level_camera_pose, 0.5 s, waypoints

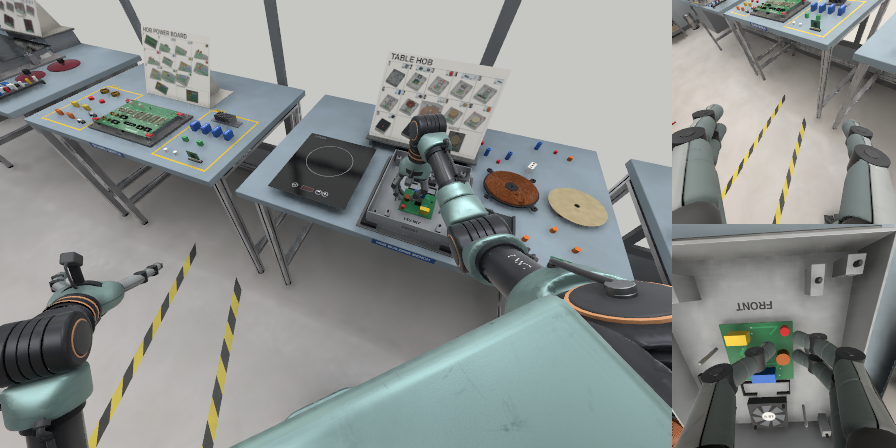R 226 602 583, 0 100 0, -92 0 39, 17, tips 0 -18 146, 12 17 147, -12 16 147. L -443 470 237, -42 59 69, 91 24 34, 126, tips 0 75 145, 12 -74 147, -12 -74 147. Base. Head -22 52. Camera 1537, 0 79 61, 100 0 0
R557650396500600500408500539017t500500500i500500500m500500500 L389617309458559569591524534126t500500500i500500500m500500500 B500500500 E500500

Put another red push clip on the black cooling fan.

R564645389500600500408500539017i500501500 L389617309458559569591524535126
